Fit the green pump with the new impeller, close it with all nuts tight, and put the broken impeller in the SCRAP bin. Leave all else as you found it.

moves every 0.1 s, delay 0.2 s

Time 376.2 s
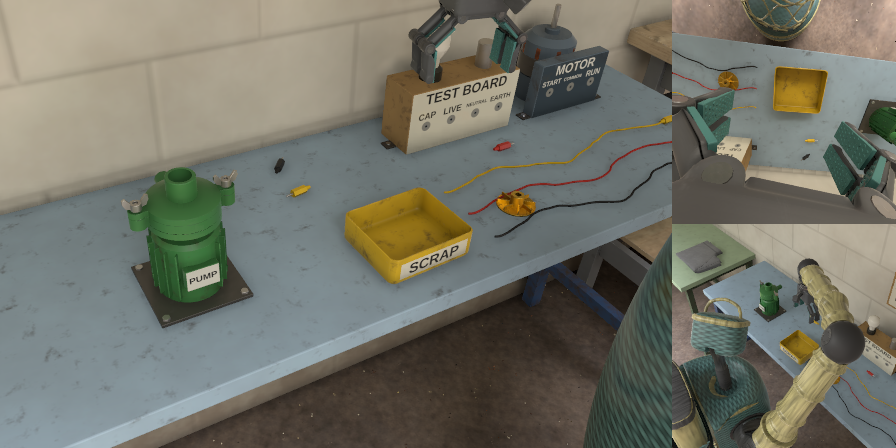C538 R548608478500600500406500465112e666525475

hold
B500500504
B500500514
B500500529
R498500499 B500500543
B500500554
R499500499 B500500562
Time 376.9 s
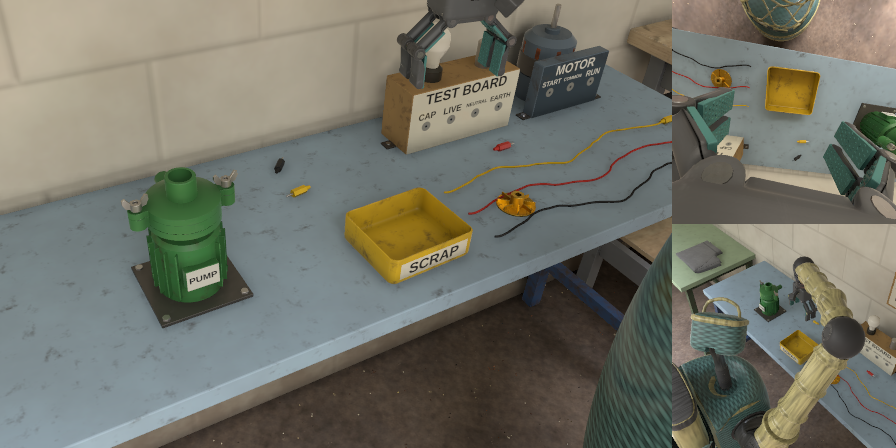C538 R542608473500600500409500459112e662525476

B500500568
B500500572
B500500573
R500500499 B500500570
B500500564
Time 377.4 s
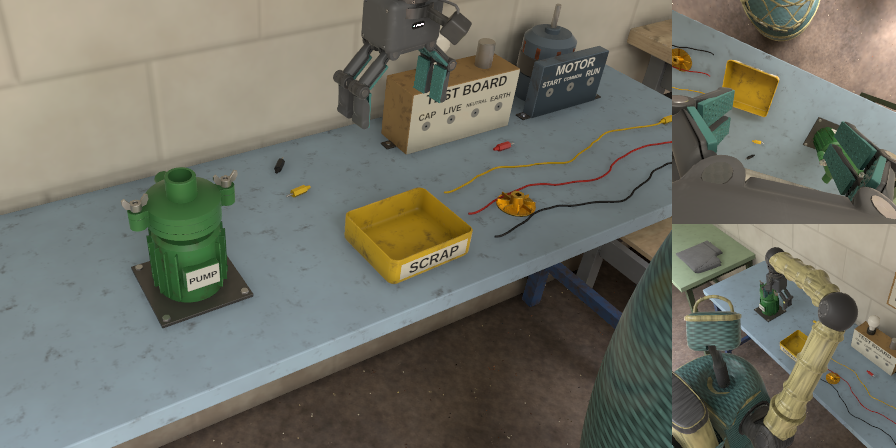C538 R520608447501600500422500438112e637525479

B500500555
B500500544
R501500501 B500500532
B500500518
hold
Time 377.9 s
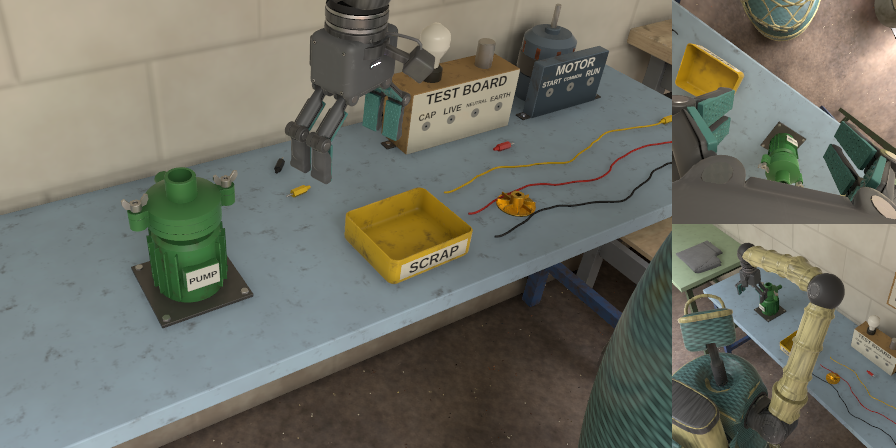C538 R508608421501600500436501423112e613525477

R500499501
hold
R500500500
hold
hold
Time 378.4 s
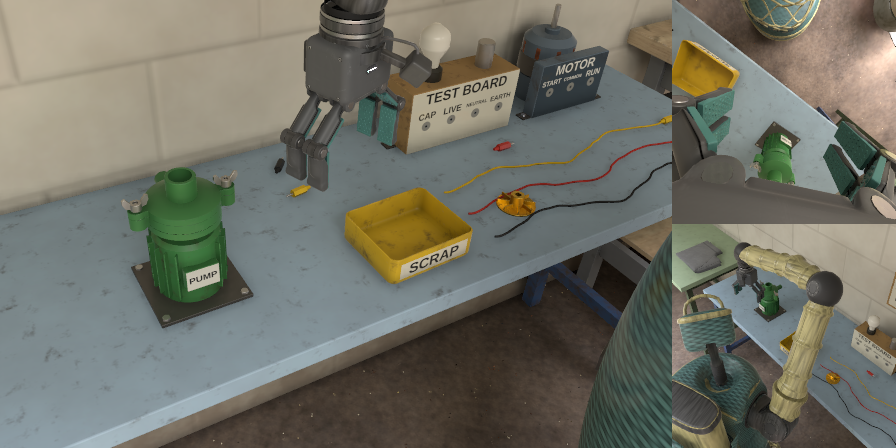C538 R507608419501600500438500422112e610525477

hold
R486501504500508500460
R472502509500518500460
R460504512500528500460e478501477
R453504514500537500469e473503472
R450504516500543500500e471504466
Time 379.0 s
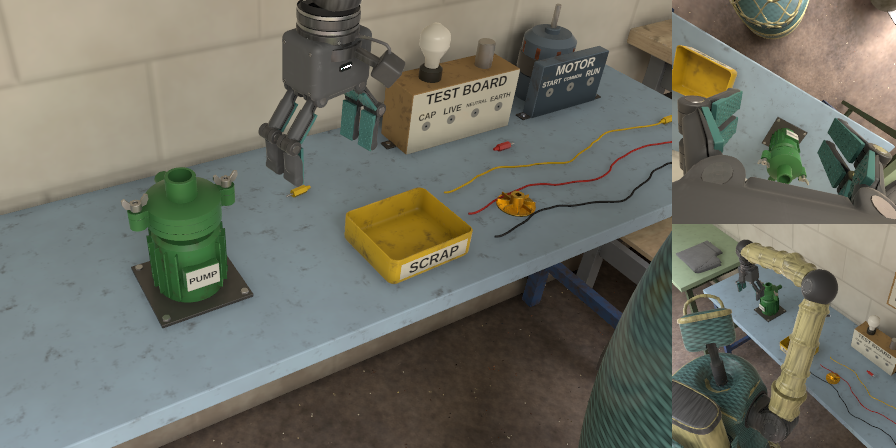C538 R499609422501600500424501434089e607525473

R450504516501546500500e470505463
R451504515501548501500e469508463
R452505515501549501500e467511464
R452505516500547501500e465516467
R452505515500545501500e463522478
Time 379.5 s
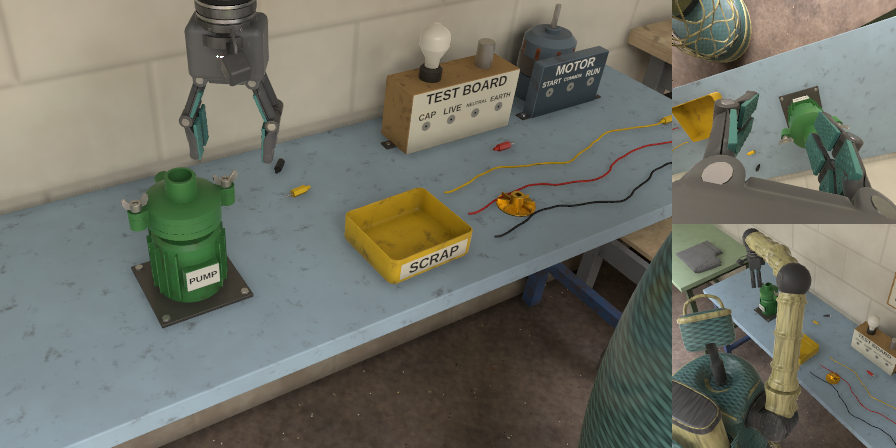C538 R473611431501600500401501513070e590528456

R454506514501541501500e462529498
R457507515501536501500e462534512
R464508513500528501500e468532513
R472509509500520501500e476524505
R484511505500512501500e486513500
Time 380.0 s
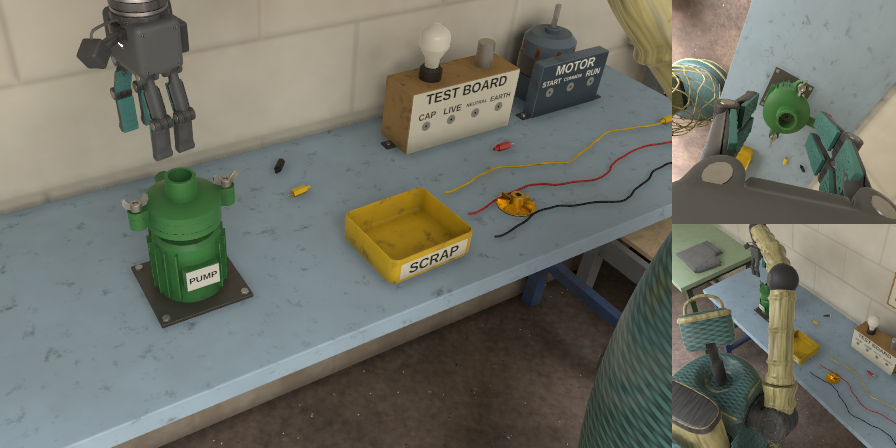C538 R448614440501600500438501578070e569542450

R494513502e495505500
R499508501500501501500e499502501
Re500500501
hold
R500500500
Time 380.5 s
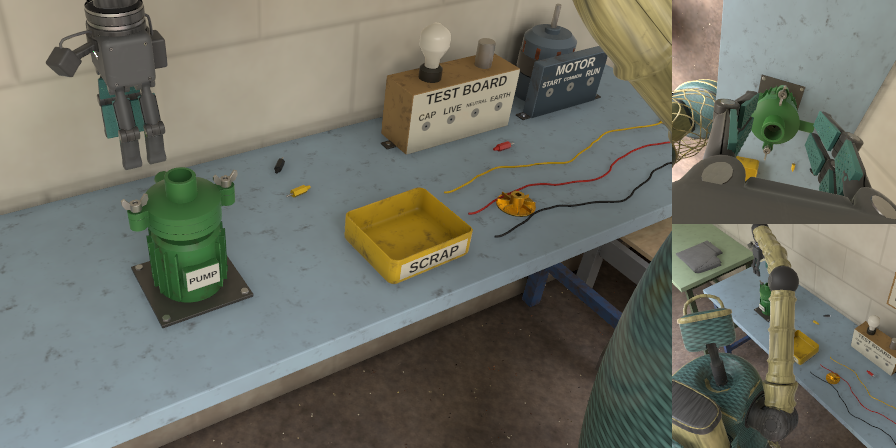C538 R442619442500600499451501587070e562550451

R500502500500500500460
R499509497501500500460
R497519494501499500460e494507504
R496525493500499500473e492511512
R497526495e493510511
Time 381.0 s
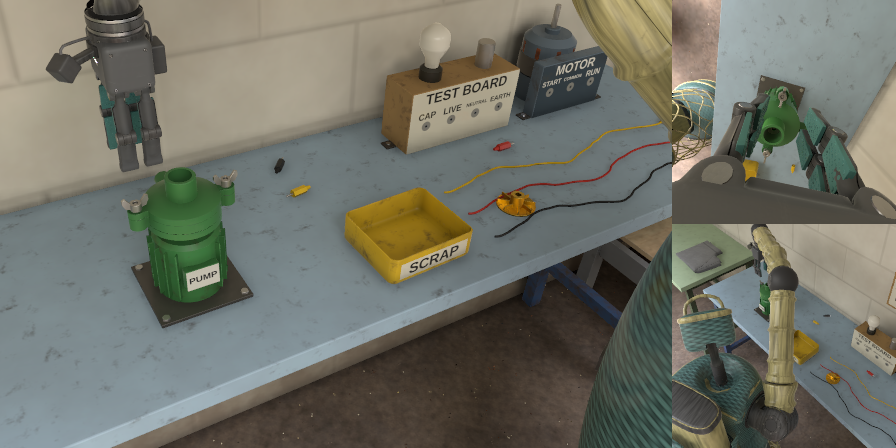C538 R442622441500600500450500587033e562550451

R499524497
R499521498
R500517499
R500512500
R500505500
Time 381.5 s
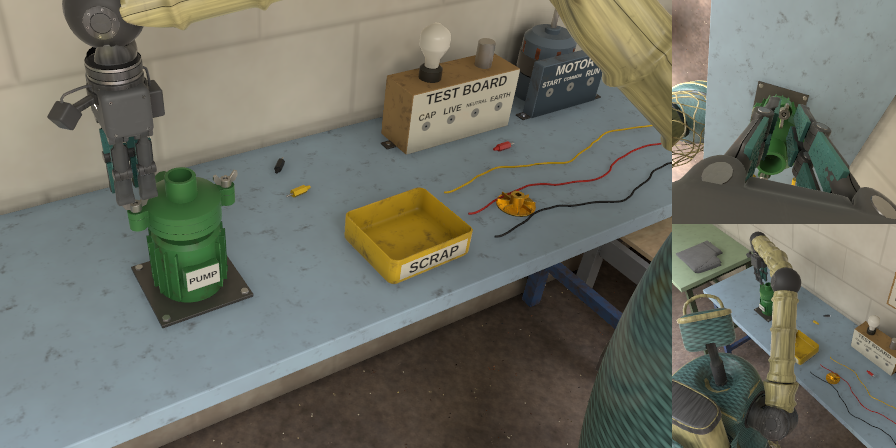C538 R440635439500600500450500586020e558555455

hold
hold
R501500500500499500480
hold
hold
hold
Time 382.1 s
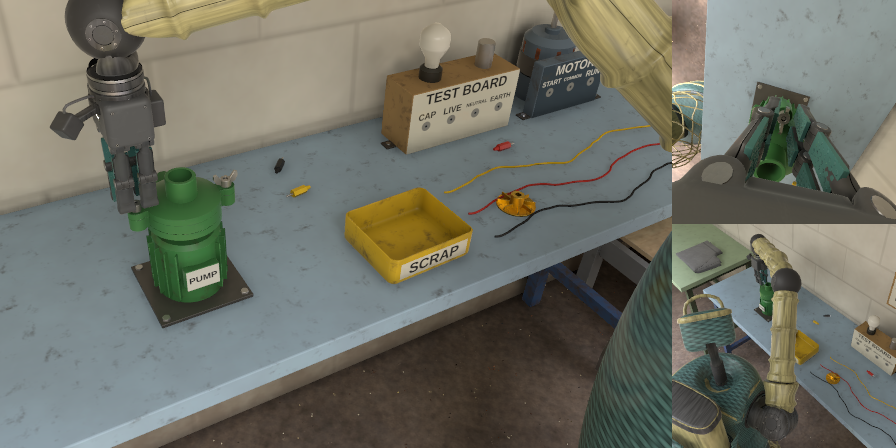C538 R440637439500600500449500586019e558555455

R500499500500498500500
R500499500500479500500e499505511
R500499500500456500500
R500499500500445500500e497512524
R500499500500443500500
